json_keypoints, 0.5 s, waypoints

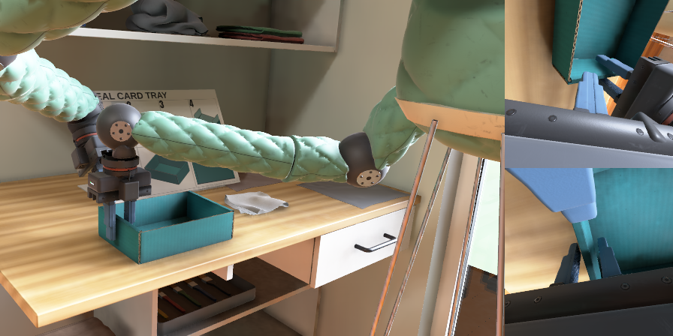R 688 135 839, 0 0 -100, -12 -99 0, 27. L 752 119 885, -58 8 -81, -80 9 59, 0. Base. Camera -83 670 1221, 62 -74 -25, -75 -65 7
{"right": {"points": [688.3, 134.5, 958.6, 691.1, 157.9, 838.7, 685.5, 111.6, 838.6]}, "left": {"points": [822.6, 109.6, 981.8, 744.4, 119.5, 890.8, 760.4, 117.7, 879.0]}, "base": [0.0, 0.0, 0.000]}

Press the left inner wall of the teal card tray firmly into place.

{"right": {"points": [687.8, 132.4, 959.7, 690.8, 155.9, 839.8, 685.2, 109.7, 839.6]}, "left": {"points": [821.6, 107.4, 981.9, 743.4, 117.6, 890.9, 759.4, 115.7, 879.1]}}
